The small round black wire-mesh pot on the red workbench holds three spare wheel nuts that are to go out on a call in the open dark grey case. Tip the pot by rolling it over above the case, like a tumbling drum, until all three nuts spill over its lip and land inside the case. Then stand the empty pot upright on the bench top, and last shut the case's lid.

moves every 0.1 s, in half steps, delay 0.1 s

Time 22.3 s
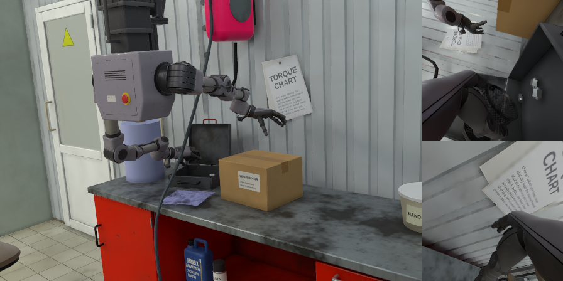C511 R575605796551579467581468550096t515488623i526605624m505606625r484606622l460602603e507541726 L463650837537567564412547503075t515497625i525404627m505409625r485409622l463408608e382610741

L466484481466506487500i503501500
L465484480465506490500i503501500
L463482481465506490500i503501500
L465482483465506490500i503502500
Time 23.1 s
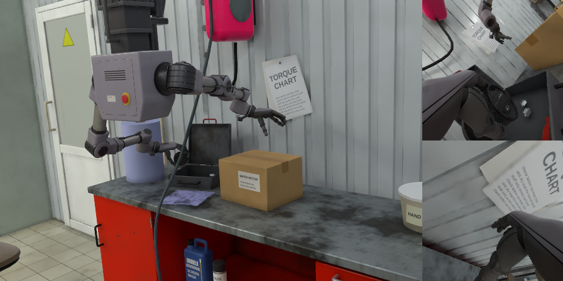C511 R575605796551579467581468550096t515488623i526605624m505606625r484606622l460602603e507541726 L448643827553582520419556483075t515497625i525404627m505409625r485409622l463408608e359603749

L462486482464504491500i503501500
L463486484465502493500i503501500
L465486483465502493500i503501500
L466490481464502494500i503501500
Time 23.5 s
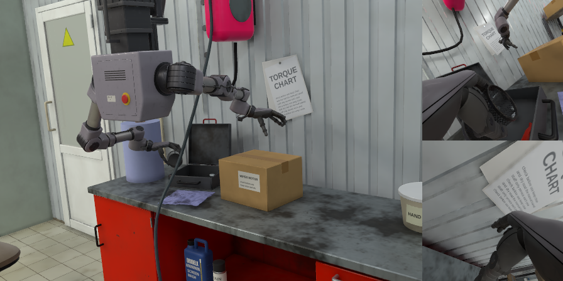C511 R575605796551579467581468550096t515488623i526605624m505606625r484606622l460602603e507541726 L440640822558582497422554470075t515497625i525404627m505409625r485409622l463408608e349596754

L465492480464504494500i503501500
L466494479465502496500i503501500
L465496477465502496500i503501500
L468500475464502494500i503501500
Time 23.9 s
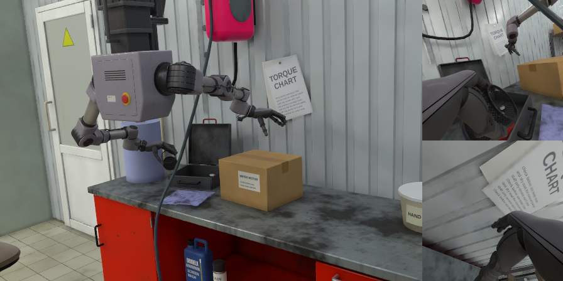C511 R575605796551579467581468550096t515488623i526605624m505606625r484606622l460602603e507541726 L432638817560575474423547457075t515497625i525404627m505409625r485409622l463408608e342591757

L471504475464500494500t502479499i503501500
L471508475463500497500i503501500
L472514476463498497500i503501500
L475520477463498497500i503501500
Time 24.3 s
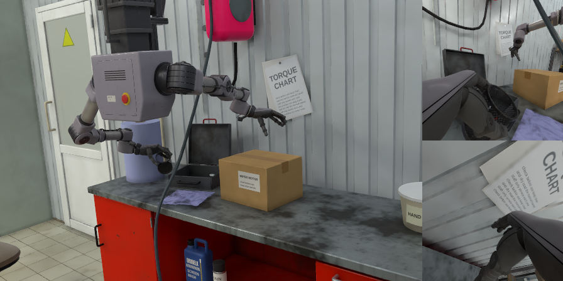C511 R575605796551579467581468550096t515488623i526605624m505606625r484606622l460602603e507541726 L426639811563564455424536445075t515496625i525403627m505409625r485409622l463408608e338588757

L477526475465498496500i503501500
L478532477466496497500i503501500
L479538478465494498500i503501500
L482544479466492500500i503501500
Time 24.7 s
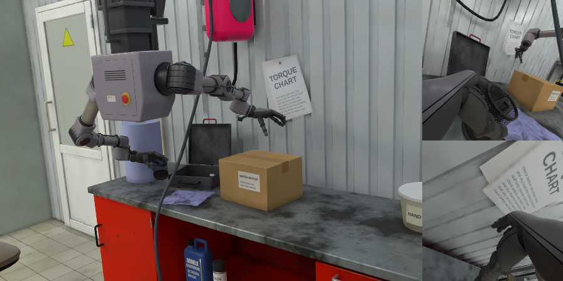C511 R575605796551579467581468550096t515488623i526605624m505606625r484606622l460602603e507541726 L420646804566546440427519434075t515496625i525403627m505408625r485409622l463408608e340590755

L485548479466492500500i503501500
L488548479470494499500i503501500
L493546482476496499500i503501500
L497540487484496500500i503501500
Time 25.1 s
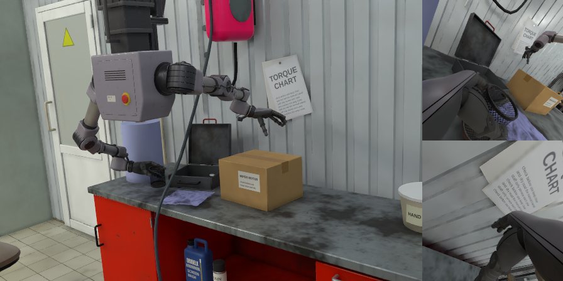C511 R575605796552579467581468550096t515488623i526605624m505606625r484606622l460602603e507541726 L418654800569532436431506428075t515496625i525403627m505408625r485409622l463408608e344594754

L498534491490498501500i503501500
L498526494493498501500i503501500
L500518500i503501500
L500512500i503501500
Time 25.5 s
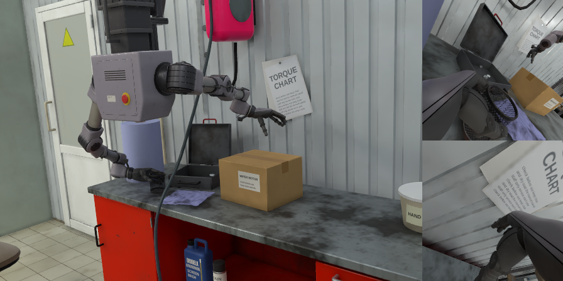C511 R575605796552579467581468550096t515488623i526605624m505606625r484606622l460602603e507541726 L417662798571527435432500426075t515496625i525403627m505408625r485409622l463408608e351597754

Li503501500
Li503501500
Li503501500
Lt501480500i503501501m499509500
Lt501491500i502501500m500504500r500501500
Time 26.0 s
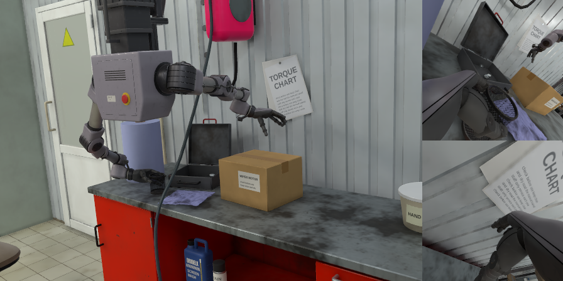C511 R575605796551579467581468550096t515488623i526605624m505606625r484606622l460602603e507541726 L417662798571527435432500427075t515496625i525403627m505408625r485409622l463408608e351598754

L498502501t500501500i500499500m500501500r500501500
Lm500501500r500501500l500499500
L500502500t499501500m500500499r500499500
Lt500501500i500499500m500499500l500499499
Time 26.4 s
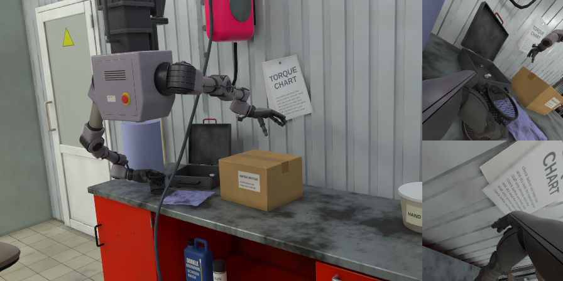C511 R575605796551579467581468550096t515488623i526605624m505606625r484606622l460602603e507541726 L417662798571527435432500427079t515498625i525402627m505407625r485408622l462407608e352598754

Lt500501500m500498500r500497500l500498499
L497492503t500506500m500494500r499494500l499494498
L494480505t500512499i500496499m500489500r499491500l498490496
L489470509t500512498i501495498m500489500r499489500
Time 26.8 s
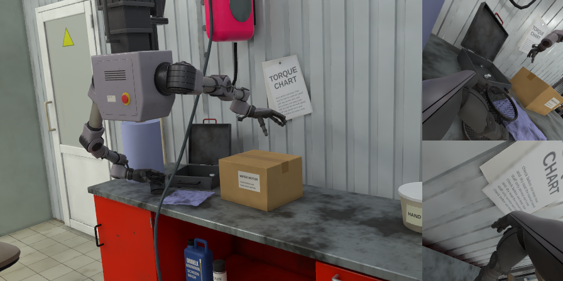C511 R575605796551579467581468550096t515488623i526605624m505606625r484606622l460602603e507541726 L417661799571528435432500427089t515505625i525401626m505400625r485402622l461403606e350597754

L488460513i501495498r499493500l499494497
L484450516i500496499r500496500
L480442517t500501500
L479442518
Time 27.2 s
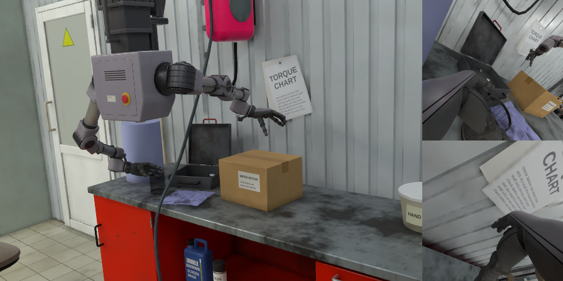C511 R575605796551579467581468550096t515488623i526605624m505606625r484606622l460602603e507541726 L413650802570528435432500427096t515512623i526398625m505393625r484394622l460398603e341591755

L483450517i500497499
L488460513
L489470509
L492480506
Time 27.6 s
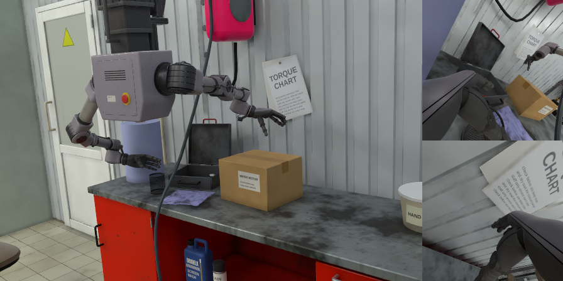C511 R575605796551579467581468550096t515488623i526605624m505606625r484606622l460602603e507541726 L410642805570528435432500427096t515512623i526395625m505393625r484394622l460398603e336586756

L497492503
hold
hold
hold
hold
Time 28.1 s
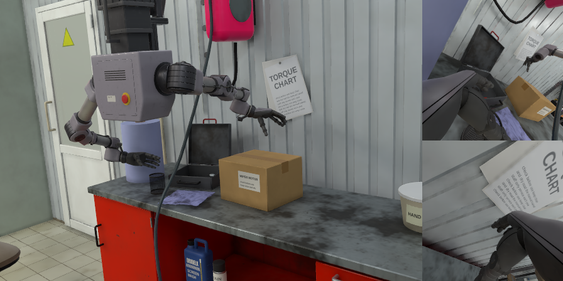C511 R575605796551579467581468550096t515488623i526605624m505606625r484606622l460602603e507541726 L410640805571527435432500427096t515512623i526395625m505393625r484394622l460398603e334584757

Lr501510501l501503501
Lr504542494l505524507
Lr505560471l511553495
Lr503551447l512560467
Lr501524452l507538451
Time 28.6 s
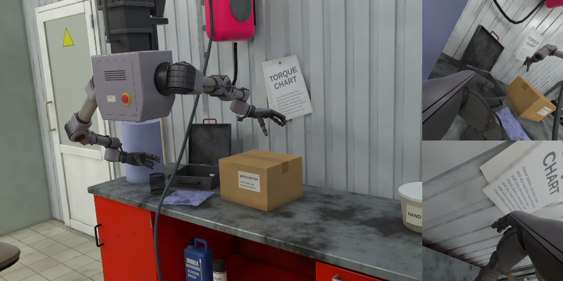C511 R575605796551579467581468550096t515488623i526605624m505606625r484606622l460602603e507541726 L410640805571527435432500427096t515512623i526395625m505393625r489456593l471452597e334584757

hold
Ll499498485
Li500501500m500501500l500499496
L508498506504500502500t500497501i500504501m500504500
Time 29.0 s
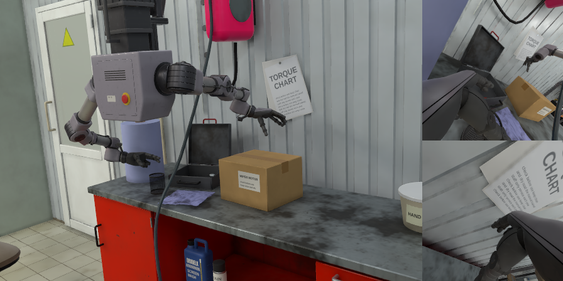C511 R575605796551579467581468550096t515488623i526605624m505606625r484606622l460602603e507541726 L410640805571527435432500427096t515512623i526396625m505394625r489460566l473462560e334584757

L522492513508500504500t500493502i499506501m500507500
L538486523514498507500t500490501i499506499m500510500
L548482533519496510500t500489501i500505499m500511500
L559476539525494511500t500490499i500504498m500511500
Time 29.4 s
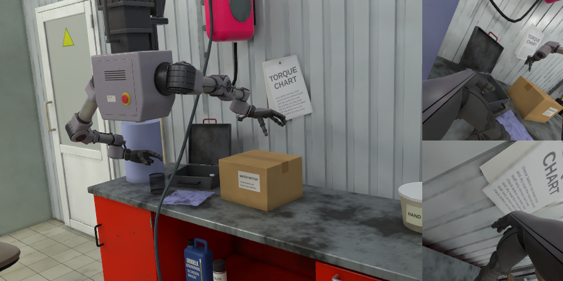C511 R575605796552579467581468550096t515488623i526605624m505606625r484606622l460602603e507541726 L417638810570537439433504426081t515502625i525407626m505404625r489460566l473463559e335585758

L570470543529494512500t500491499i500505499m500511500
L574466545530492514500t500490500i499507500m500511500
L573464546533490514500t500490500i499510500m500511500
L571460545534488513500t500489500i499511500m500511500
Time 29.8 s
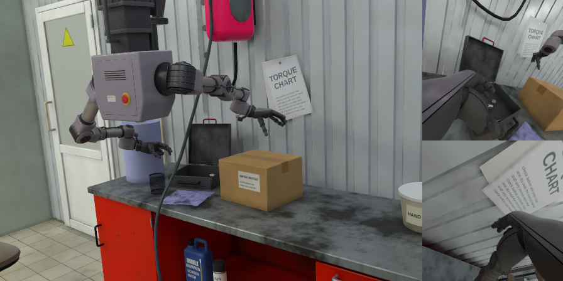C511 R575605796552579467581468550096t515488623i526605624m505606625r484606622l460602603e507541726 L430632819568554450435513425062t515491624i524413626m505417625r489460566l473463559e339587759

L567458543532488513500t500490500i499511500m500505500
L566454544532486513500t500497500i500505500m500505500
L561452545532484513500t500498500i500505500
L561450545530484514500i500502500
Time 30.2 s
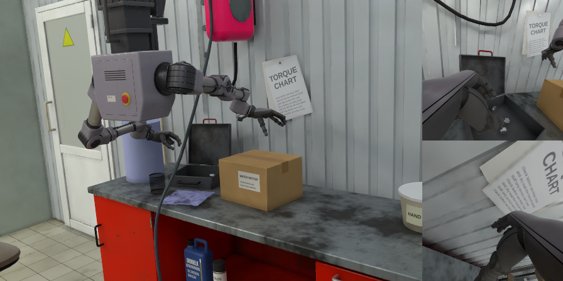C511 R575605796552579467581468550096t515488623i526605624m505606625r484606622l460602603e507541726 L445623829566570472441525424042t515482624i523424626m505425625r489460566l473463559e349594759

L560448546528484515500t500490499i500506499m500505499r500499498l500500498
L561448548528484515500t500498500i500501500m500499500r500499500l500499500
L561446551530484517500m500499500l500500501
L562448552527484517500r500500501l500500501
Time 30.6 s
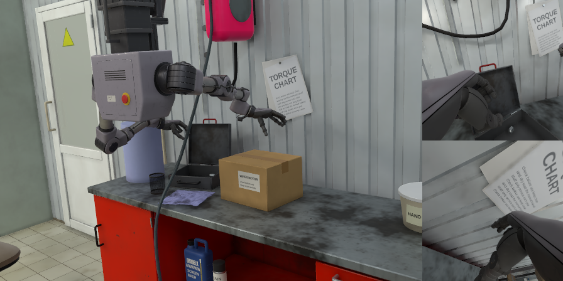C511 R575605796552579467581468550096t515488623i526605624m505606625r484606622l460602603e507541726 L458612841560580496446536424034t515477624i523428625m505428625r489459566l473462559e368601758

L563446557527482517500
L563448557525482518500
L563452559524484519500
L564454564521486519500
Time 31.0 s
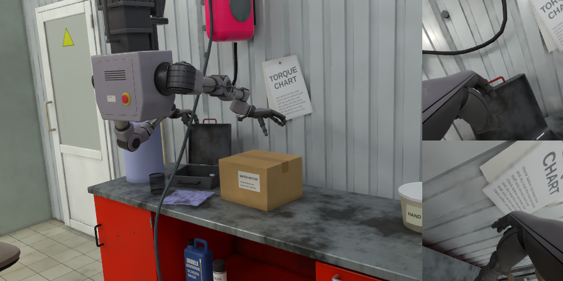C511 R575605796552579467581468550096t515488623i526605624m505606625r484606622l460602603e507541726 L471600854549585519451545425038t515480624i523427625m505427625r489459566l473462559e394601761

L561456566521486519500
L558462563520488517500
L550470557517490514500
L539478546513492512500
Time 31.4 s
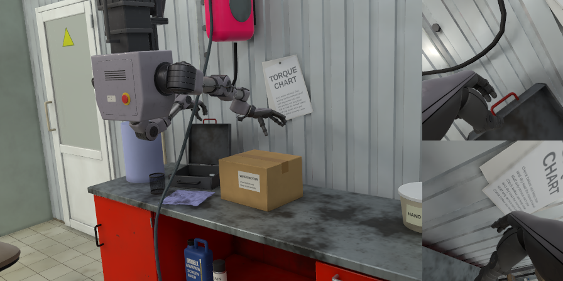C511 R575605796552579467581468550096t515488623i526605624m505606625r484606622l460602603e507541726 L484591868536586536452550428038t515480624i523427625m505427625r489459566l473462559e416592767

L531484534509494511500
L520492520506498508500
hold
L500502500
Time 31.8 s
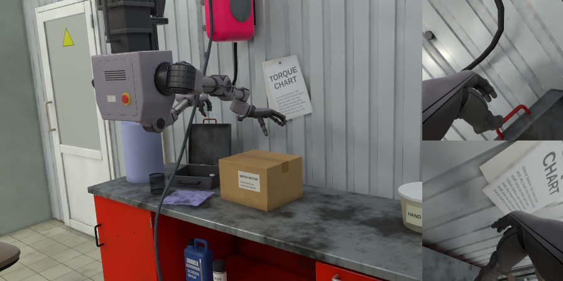C511 R575605796552579467581468550096t515488623i526605624m505606625r484606622l460602603e507541726 L489587875529586542451552430038t515480624i523427625m505427625r489459566l473462559e425583771

hold
Lt500499500i500501500
L501506502t500496500i500504500m500504500
L503514503t500495500i499505500m500505500
L503522503t500495500i499506500m500505500
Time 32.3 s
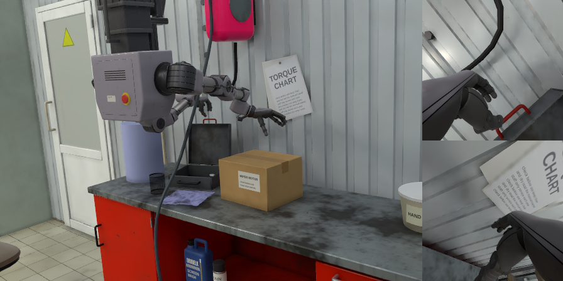C511 R575605796551579467581468550096t515488623i526605624m505606625r484606622l460602603e507541726 L489588875529586542451552430036t515479624i523428626m505427625r489459566l473462559e425583771

L503530503498498501500t500496500i499506500m500505500
L504534505t500496500i499506500m500505500
L504536505498500501500t500496500i499506500m500505500
L503530503t500496500i499506500m500505500
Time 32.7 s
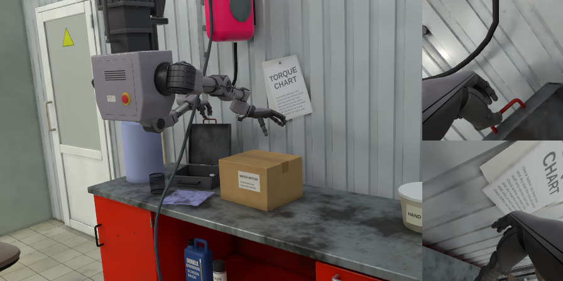C511 R575605796551579467581468550096t515488623i526605624m505606625r484606622l460602603e507541726 L490593876529586542451551429023t515473624i522436626m505434625r489459566l473462559e425584770

L501524504498500501500t500496500i499506500m500505500
L501516502t500496500i499506500m500505500
Lt500496500i499506500m500505500
Lt500496500i499506499m500505500
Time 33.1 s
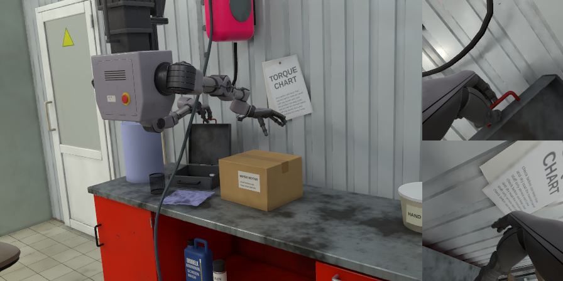C511 R575605796552579467581468550096t515488623i526605624m505606625r484606622l460602603e507541726 L490599876528587541451550429009t515467624i521444626m505441625r489459566l473462559e425583770

L500500500t500496500m500505500
Lt500496500m500505500
Lt500495500i500501500m500505500
Lt500495500m500503500
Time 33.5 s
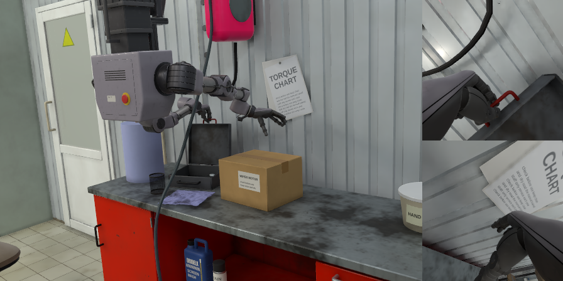C511 R575605796551579467581468550096t515488623i526605624m505606625r484606622l460602603e507541726 L490599876528587541451550429001t515463624i521448625m505447625r489459566l473462559e425583770

L495498491500502500500t500498500m500501500
L489494475t500496499i500503499m500501499r500500499
L482494457500504500500t501492497i499506498m500503498r500500497l500500498
L475494442502506499500t501490496i499508497m500504497
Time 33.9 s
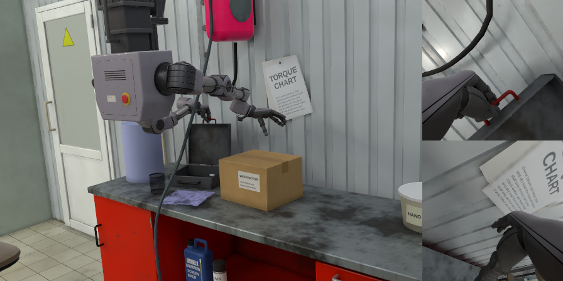C511 R575605796551579467581468550096t515488623i526605624m505606625r484606622l460602603e507541726 L489598873529587541450550429000t515461625i521447626m505450625r489459566l473462559e423588767

L469496429502506499500r500500497l500500497
L465500417502506499500t501491497i499509497m500504499r500500497
L462506409502508499500m500504499l500500498
L461512407502508499500r500500497l500500498
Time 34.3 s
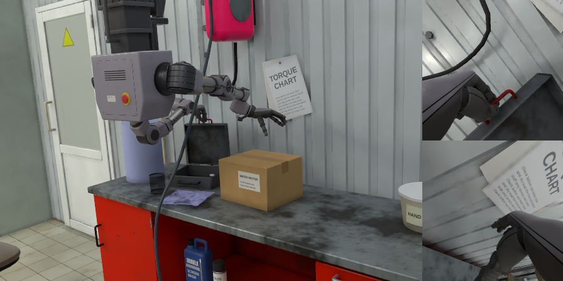C511 R575604796551579467581468550096t515488623i526605624m505606625r484606622l460602603e507541726 L483597859531586541448551432000t516459624i521448626m505452624r489459562l473462556e417597758

L462520409499508498500t501490497l500500498
L464528413500510500500r500499497l500500498
L465536417502510499500
L465544417500508497500t501489496r500499498l500499498
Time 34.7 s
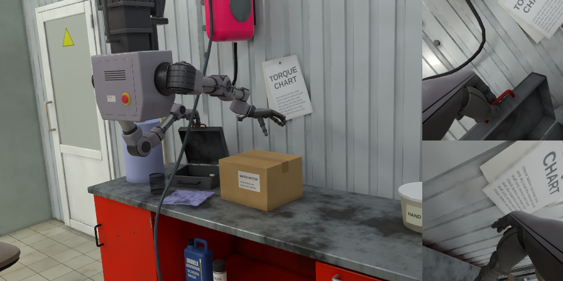C511 R575605796551579467581468550096t515488623i526605624m505606625r484606622l460602603e507541726 L473602837534585540444553436000t515460624i521449626m505453624r488459558l473462554e406609737

L466552419500508497500
L468558422502508499500r500499498
L472562429502508499500
L473568434502510499500r500499499l500499499
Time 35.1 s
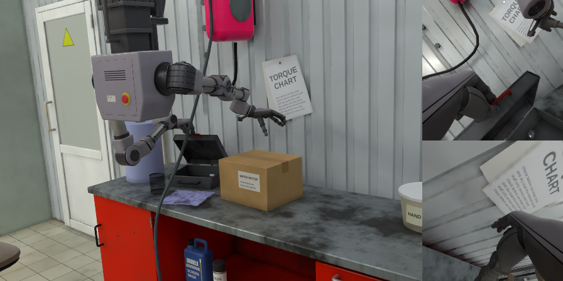C511 R575605796551579467581468550096t515488623i526605624m505606625r484606622l460602603e507541726 L466614820538584539441554440000t515460624i521449626m505453624r488458556l473462552e395613719

L474574438502510499500
L476580444502508499500
L480584451500508497500
L481588456500508497500
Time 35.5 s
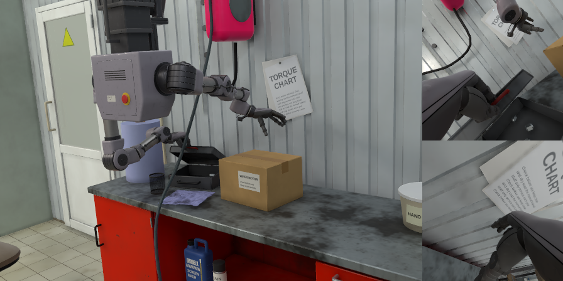C511 R575605796551579467581468550096t515488623i526605624m505606625r484606622l460602603e507541726 L461630808541583538439556445000t515460624i521449626m505453624r488457556l472461551e385612706

L483582464502508499500
L488576471500506500500
L492566478500506500500
L494554484500506500500
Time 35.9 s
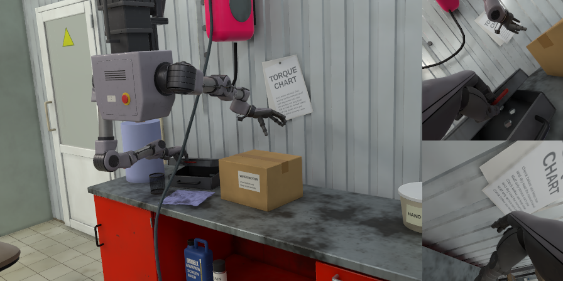C511 R575604796551579467581468550096t515488623i526605624m505606625r484606622l460602603e507541726 L458645802544582537437558448000t516460624i521448626m505453624r488457556l472461551e380612703

L495544488
L495538491500504500500
L496532493
L498530494
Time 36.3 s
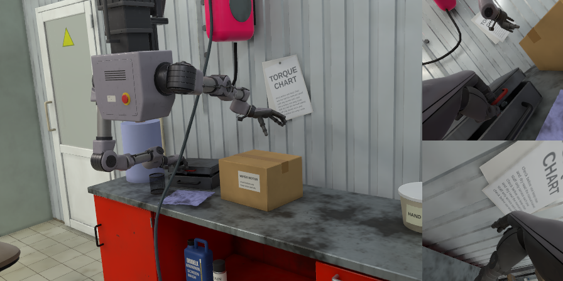C511 R575604796552579467581468550096t515488623i526605624m505606625r484606622l460602603e507541726 L457655800546581536436559450000t516460624i521447626m505454623r488457556l472461551e377612705

L498528494
L498526494t500490497m500501500l500499499
L498524494m500500501
L499520493i499512496m500501499
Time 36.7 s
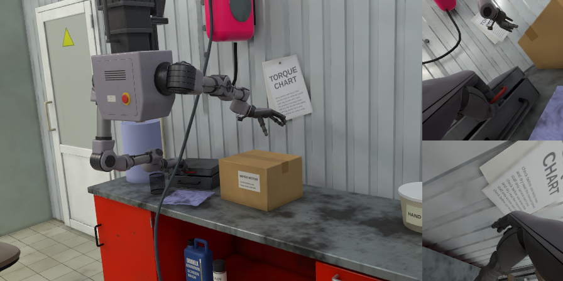C511 R575604796552579467581468550096t515488623i526605624m505606625r484606622l460602603e507541726 L457658800547580537437559450000t516456623i521444627m505455623r488457556l472460551e376612705

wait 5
Lt499498499i499511497m500498501r500499499
Lt499501500i499509497m500497502r500500501l500500501
Lr500501502l500501502
Lr500502504l500501503
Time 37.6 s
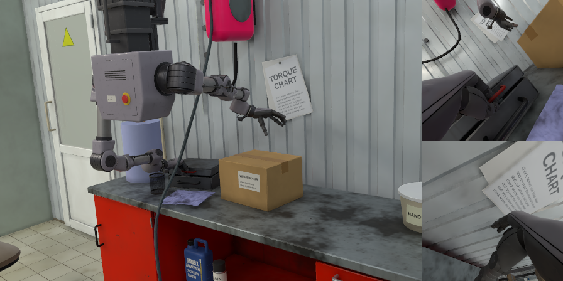C511 R575604796552579467581468550096t515488623i526605624m505606625r484606622l460602603e507541726 L457659800547581536437559450000t517456623i521442628m505456622r488457556l472460551e376612706

Lt499500500i499510497m500495502
L495510488t498504500i500504498m500490502r500501503l500501503
L494504487t498511501i500497498m500483503r500501505l500501504
L494500487t498515501i501495498m500481503r500501506l500502506
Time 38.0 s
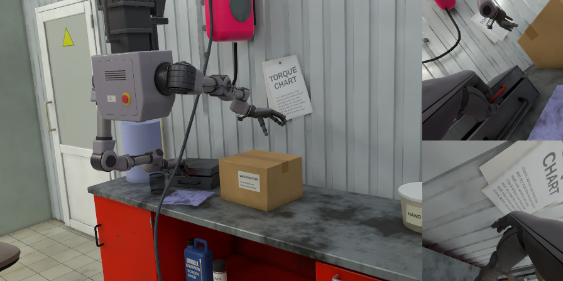C511 R575604796552579467581468550096t515488623i526605624m505606625r484606622l460602603e507541726 L457658800546581536437559450000t517457623i521442628m505456622r488459559l473461554e376612705

L497494487t499514501i501495497m500480503r500501505
L503484495i501495497m500482502
L504478502500502500500t500503500m500484502
L505470506i500500498m500485503
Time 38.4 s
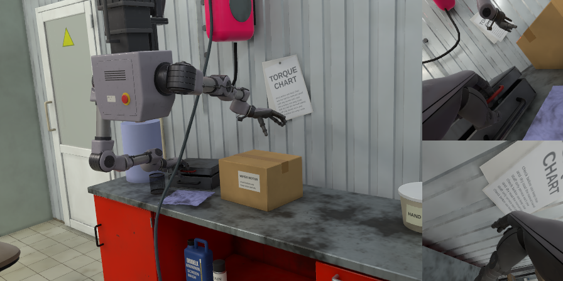C511 R575605796551579467581468550096t515488623i526605624m505606625r484606622l460602603e507541726 L456657797546581535436558450021t515472624i522432626m505440623r489460566l473463560e376611703

L509462511m500486503
L515458518i500504499m500487503
L522456529i499506500m500487504
L529458541
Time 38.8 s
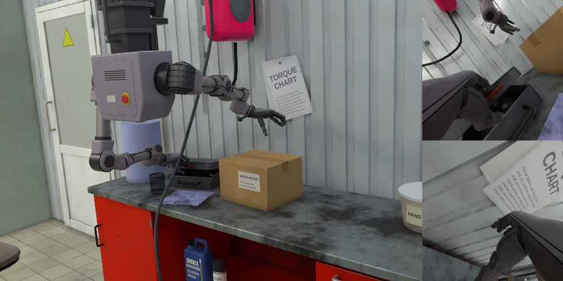C511 R575605796551579467581468550096t515488623i526605624m505606625r484606622l460602603e507541726 L457649799546582535436558450026t515473624i523429624m505436623r489460566l473463560e378612704

L533468548i499507500m500486504
L533486548i499508499
L529502544i499509499
L522516536i499510499m500487504
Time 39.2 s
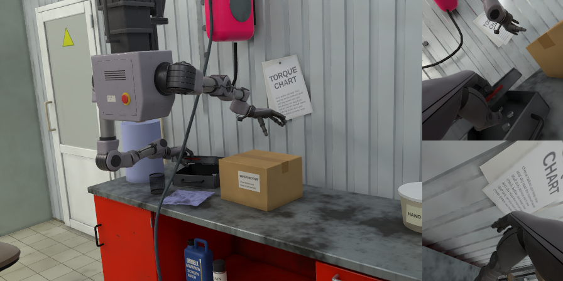C511 R575605796552579467581468550096t515488623i526605624m505606625r484606622l460602603e507541726 L462644807546581535436558450026t515473624i523429626m505434625r489460566l473463560e382613710

L518526527
L511532517i499511498
L508534509
L504530505i499511497m500486503
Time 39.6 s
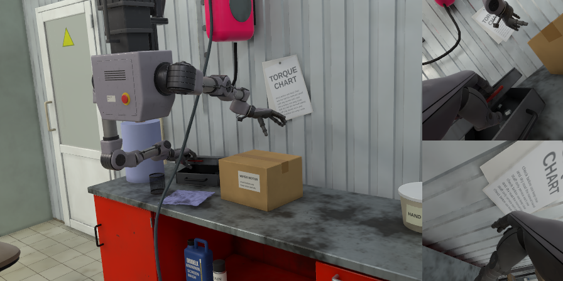C511 R575605796552579467581468550096t515488623i526605624m505606625r484606622l460602603e507541726 L466649811546581536436558450025t515473624i522430626m505435626r489460566l473463560e385613715

L503526503i499512497
L501520504
L502514506i499512496
Li499513496m500485503
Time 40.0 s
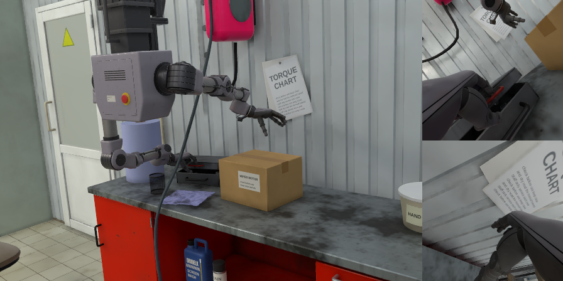C511 R575605796551579467581468550096t515488623i526605624m505606625r484606622l460602603e507541726 L466654811546581536436559450025t515473624i522431626m505435625r489460566l473463560e385613716

hold
Li499513496
Li499514496m500484503
L502502506
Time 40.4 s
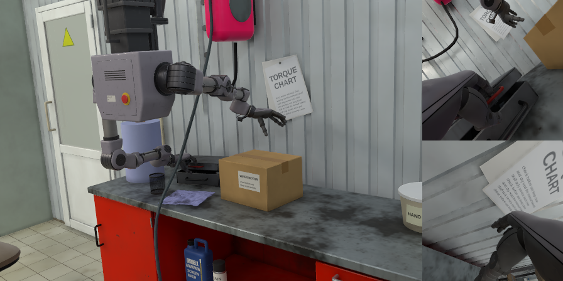C511 R575605796551579467581468550096t515488623i526605624m505606625r484606622l460602603e507541726 L466655811546581536436559451024t515473624i522431626m505436625r489460566l473463560e385613716

L500502503i499515495m500483503
L496504495
L490506488
L485508479i499517495
L480508470i498519494
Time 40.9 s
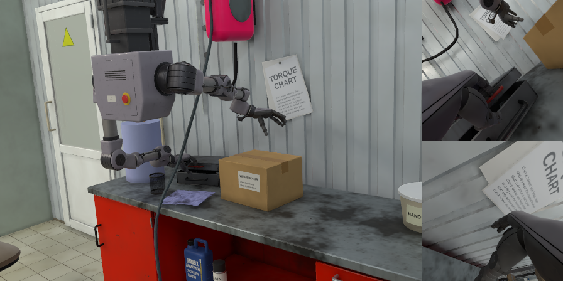C511 R575604796552579467581468550096t515488623i526605624m505606625r484606622l460602603e507541726 L465656810546581536436559450027t515473624i523429626m505433626r489460566l473463560e383613714

L479508468
L477508467i498520494
L477508467i498520494
L479506468i498521493m500487502
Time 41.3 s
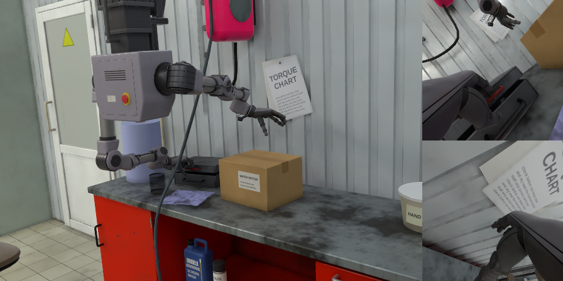C511 R575604796551579467581468550096t515488623i526605624m505606625r484606622l460602603e507541726 L461657805546581536436558450027t515473624i523430626m505432626r489460566l473463560e380613710

L482504473i498522493
L486504478
L491504484i498522493m500487502
L494504490
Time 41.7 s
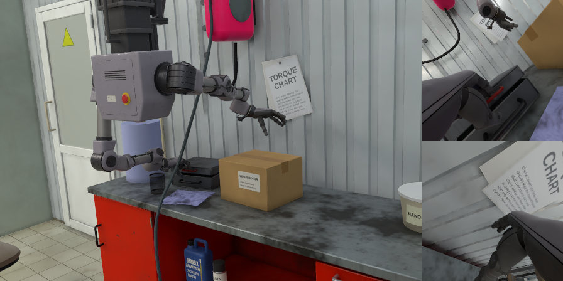C511 R575604796551579467581468550096t515488623i526605624m505606625r484606622l460602603e507541726 L457657799546581536436559450026t515473624i522431626m505433625r489460566l473463560e377612705

Lm500487503
Li498522492
Lm500487503
Li498523492
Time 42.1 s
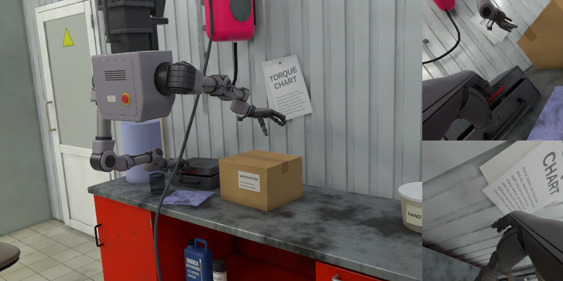C511 R575604796552579467581468550096t515488623i526605624m505606625r484606622l460602603e507541726 L457657799546581536436559450025t515473624i522432626m505433625r489460566l473463560e376612704

hold
Lm500488503
Li498523492
Li498524492
